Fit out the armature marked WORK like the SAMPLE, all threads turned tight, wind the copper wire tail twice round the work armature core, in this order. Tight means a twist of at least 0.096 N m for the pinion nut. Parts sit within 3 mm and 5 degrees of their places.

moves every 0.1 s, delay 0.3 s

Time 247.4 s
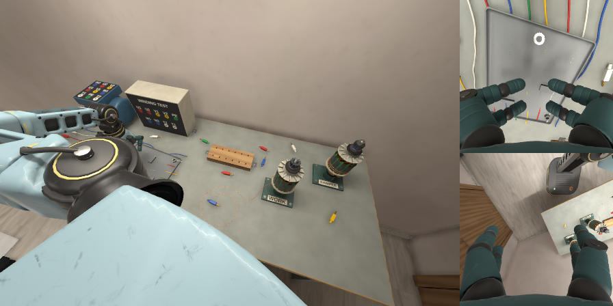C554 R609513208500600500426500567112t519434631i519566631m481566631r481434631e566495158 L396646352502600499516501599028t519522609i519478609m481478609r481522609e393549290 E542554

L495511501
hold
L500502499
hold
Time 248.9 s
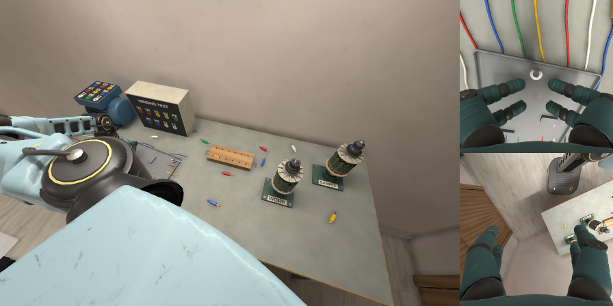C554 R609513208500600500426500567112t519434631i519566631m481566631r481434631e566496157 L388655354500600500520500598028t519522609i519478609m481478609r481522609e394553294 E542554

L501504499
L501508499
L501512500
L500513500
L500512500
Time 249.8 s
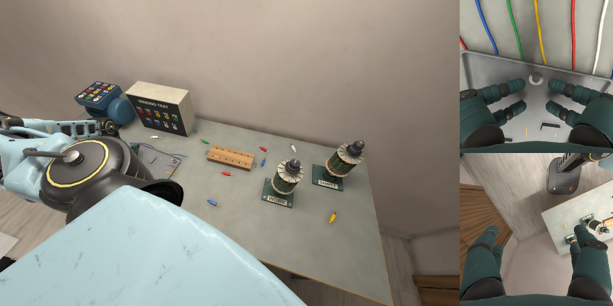C554 R609513208500600500426500567112t519434631i519566631m481566631r481434631e566496157 L388661354500600500520500598028t519522609i519478609m481478609r481522609e395556297 E542554

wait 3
L500500500
Lt500495500i500505500m500505500r500495500
hold
Lt500495500i500505500m500505500
L501500499t500495500i500505500m500505500r500495500
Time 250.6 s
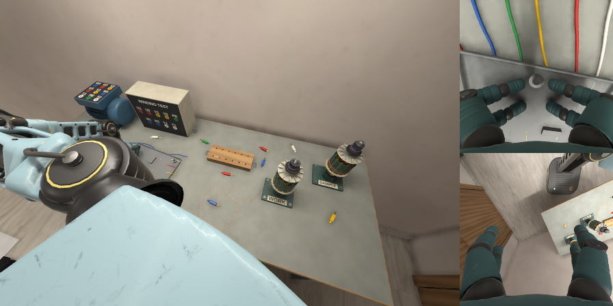C554 R609513208500600500426500567112t519434631i519566631m481566631r481434631e566496157 L388662354500600500520500598026t519521609i519479609m481479609r481521609e395556297 E542554

Lt500495500i500505500m500505500r500495500
Lt500495500i500505500m500505500r500495500
Lt500495500i500505500m500505500r500495500
Lt500499500i500501500m500505500r500495500
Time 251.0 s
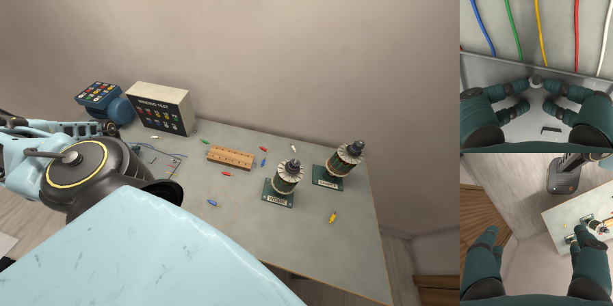C554 R609513208500600500426500567112t519434631i519566631m481566631r481434631e566496157 L388662354500600500520500598013t519514609i519485609m481485609r481515609e395556297 E542554

Lt500500499i500500499m500505500r500495500
Li500500499m500505500r500495500
Lm500505500r500495500
Lt500498499i500502499m500501499r500500499
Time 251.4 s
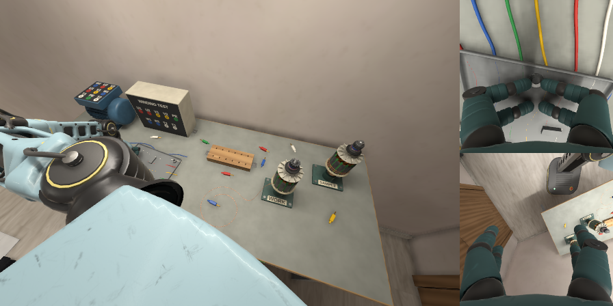C554 R609514208500600500426500567112t519434631i519566631m481566631r481434631e566496157 L388662354500600500520500598010t519513610i519486610m481491609r481509609e395556297 E542554

L500500500i500503498m500501498r500499498
hold
Lt500497499i500504499
hold
Li500504498
L500501499
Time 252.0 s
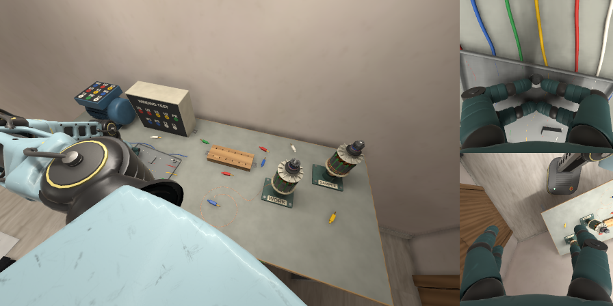C554 R609514208500600500426500567112t519434631i519566631m481566631r481434631e566496157 L388662354500600500520500598010t519513609i519486609m481493608r481507608e395556297 E542554

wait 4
L500498499
L501495499
L502489499
L506482499e496493490
L515474497e494489484
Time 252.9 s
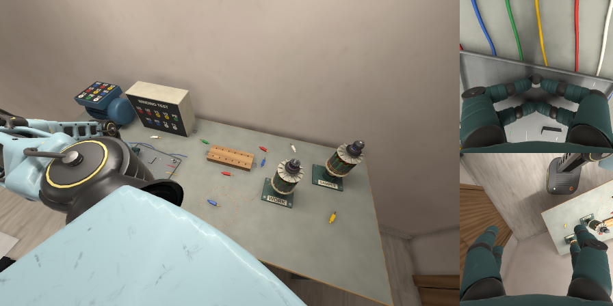C554 R609513208500600500426500567112t519434631i519566631m481566631r481434631e566496157 L388661353500600500520500598010t519513609i519486609m481493608r481507608e395555297 E542554

L526469495
L540465493
L552463491
L563464489e498484489
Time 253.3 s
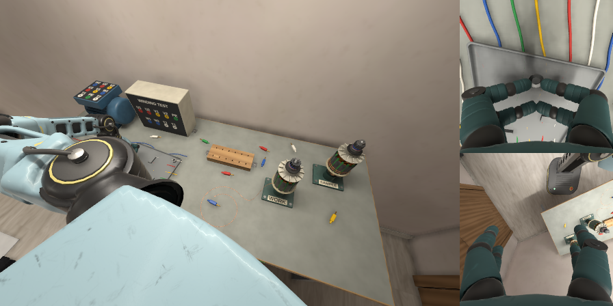C554 R609512208500600500426500567112t519434631i519566631m481566631r481434631e566495157 L391654353500600500520500598010t519513609i519486609m481493608r481507608e394552294 E542554

L570466487e499490493
L574468486e500494499
L575469486e502499507
L576469487
